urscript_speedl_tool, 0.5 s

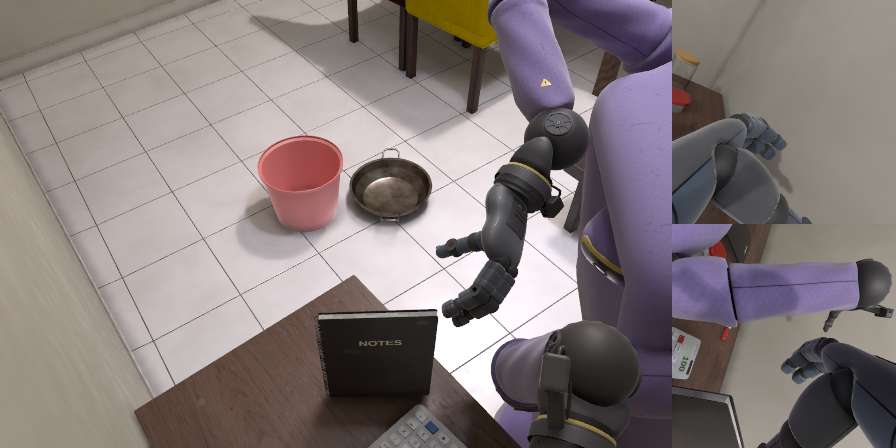R 100 539 407, -79 61 -10, 0 -15 -99, 83, tips 17 -11 104, 26 92 107, 7 92 107. L 74 469 73, -87 22 -44, -47 -6 88, 83, tips 17 11 104, 26 -92 107, 7 -92 107. Camera 1608, -5 73 68, 100 6 0

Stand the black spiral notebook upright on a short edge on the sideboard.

speedl(in_tool([-0.017, 0.005, -0.055, -0.12, 0.01, 0.16]), a=5) # right
rq_move(0) # right
set_thumb([0.000, 0.000, 0.000]) # right
set_index([0.000, 0.000, 0.000]) # right
set_middle([0.000, 0.000, 0.000]) # right
speedl(in_tool([0.000, 0.001, -0.001, 0.00, 0.00, 0.00]), a=5) # left
rq_move(0) # left
set_thumb([0.000, 0.000, 0.000]) # left
set_index([0.000, 0.000, 0.000]) # left
set_middle([0.000, 0.000, 0.000]) # left
